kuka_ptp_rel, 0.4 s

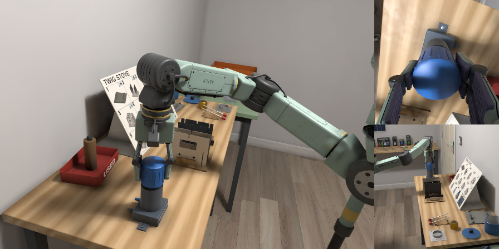R joints 52 107 -78 87 -74 102 -50, 757 -61 137, 0 0 -100, 100 -4 0, 56. Torso joints 590. Camera 752 477 514, -11 -90 -41, -99 8 10

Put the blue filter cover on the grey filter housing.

PTP_REL {A1 0.30, A2 1.69, A3 -1.66, A4 -0.11, A5 1.65, A6 -1.62, A7 21.35}
GRIP(46.3)
